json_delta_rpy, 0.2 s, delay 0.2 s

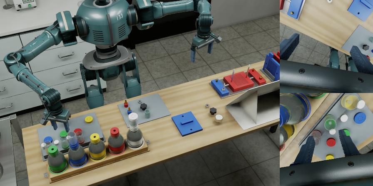R 482 -363 982, 0 0 -100, -56 -83 0, 52. L 371 420 1119, 1 0 -100, 29 -96 1, 110. Base. Camera 1576 -303 2169, -69 22 -69, 33 94 -3

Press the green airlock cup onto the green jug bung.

{"right": {"position": {"x": -3.3, "y": -1.5, "z": -18.4}}}
